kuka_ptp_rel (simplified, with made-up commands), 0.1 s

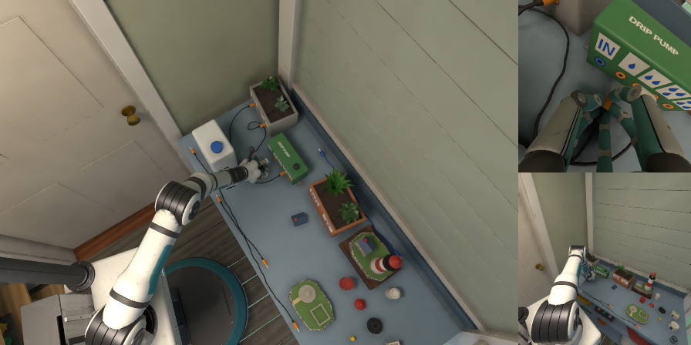R joints -47 76 79 -133 23 -87, 602 470 30, 64 25 -72, 1 -95 -33, 8, tips 0 -13 146, 21 -6 145, 7 10 147, -7 9 145, -11 -4 145. Torso joints 874. Base. Camera 473 -34 1474, 7 32 -95, 95 -32 -4

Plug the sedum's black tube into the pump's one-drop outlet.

PTP_REL {A1 0.41, A2 0.75, A3 -1.55, A4 -0.26, A5 0.09, A6 -0.30}
GRIP(0.0)
